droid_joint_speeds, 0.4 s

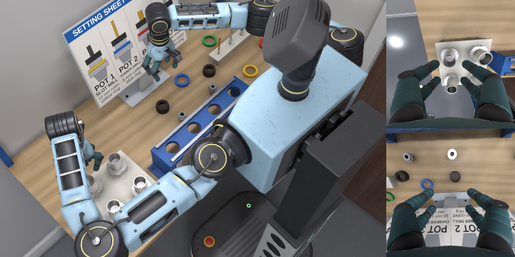R joints 72 6 -72 70 67 -98 -33, 513 14 205, 0 0 -100, -5 100 0, 59, tips 19 -37 131, 19 38 131, -19 38 131, -19 -38 131. L joints 109 96 -111 119 -93 90 -66, 365 417 238, 0 0 -100, 0 -100 0, 40, tips 19 28 131, 19 -28 131, -19 -28 131, -19 28 131. Torso joints 764. Base. Camera -215 542 1301, 38 -35 -86, -67 -74 0

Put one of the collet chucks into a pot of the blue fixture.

[-0.24, 0.26, -0.08, -0.15, -0.10, 0.35, -0.55, 0.47, 0.000, 0.000, 0.000, 0.000, 0.000, 0.000, 0.000, 0.000, 0.000, 0.000, 0.000, 0.000, -0.21, -0.39, -0.03, 0.20, -0.08, -0.24, 0.59, 0.64, 0.000, 0.000, 0.000, 0.000, 0.000, 0.000, 0.000, 0.000, 0.000, 0.000, 0.000, 0.000, 0.000, 0.000, 0.000, 0.000]
